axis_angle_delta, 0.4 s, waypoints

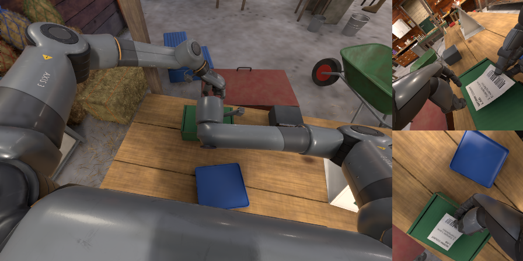R 466 -6 114, 81 1 -59, -59 -5 -80, 0, tips 17 47 121, 25 58 124, 6 58 123, -14 43 56. L 582 4 135, -7 0 -100, -9 100 0, 17, tips 17 -23 124, 26 -69 125, 6 -44 75, -13 -40 67. Base. Head 9 59. Camera 117 10 634, 51 8 -86, 15 -99 0

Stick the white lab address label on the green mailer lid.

right position: 0.0 -0.2 -0.4; rotation: -0.04 -0.03 1.00 0.5; thumb: 0.4 2.3 -1.2; index: -0.1 -1.4 -0.6; middle: 0.0 -1.1 -0.6; ring: 0.0 0.0 0.0
left position: -1.9 -0.1 -2.0; gripper: 1.6; thumb: 0.0 0.0 0.0; index: 0.0 0.0 0.0; middle: 0.0 0.1 0.0; ring: 0.0 0.0 0.0
base: 0.0 0.0 0.0
